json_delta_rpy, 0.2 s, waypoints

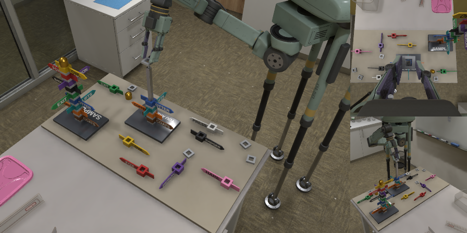R 750 -110 1117, 38 22 -90, 51 -86 0, 33. Base. Camera 1079 808 1802, -30 -63 -72, -91 42 0

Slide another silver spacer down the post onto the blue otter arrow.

{"arm": {"position": {"x": -1.8, "y": 0.8, "z": -12.0}, "grip": 0.20}, "base": {"forward": 0.0, "left": 0.2, "turn_left": 0.0}}
